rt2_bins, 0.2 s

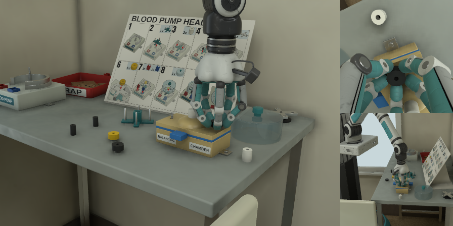R 573 -225 72, 0 0 -100, -49 87 0, 24, tips 0 -21 147, 18 -6 147, 12 16 147, -12 16 147, -19 -6 147. Base. Camera 2 -778 337, 59 75 -30, 79 -62 2

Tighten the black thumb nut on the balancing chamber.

0 128 128 128 128 128 128 241 128 127 128 129 128 128 129 129 128 127 129 128 126 127 129 128 128 128
